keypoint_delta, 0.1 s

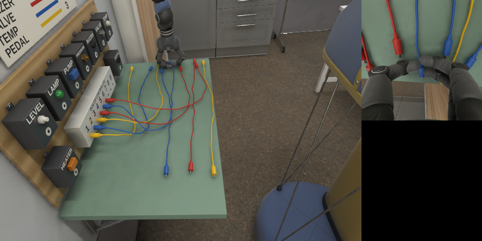R -105 607 1077, 0 99 10, -100 0 -1, 3, tips 0 -15 158, 15 5 159, -15 15 160. Base. Camera 1410, -6 67 74, 100 9 0

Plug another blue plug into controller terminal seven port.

R500491501495500499504500500t500511494i500492495m500489495 B500500500
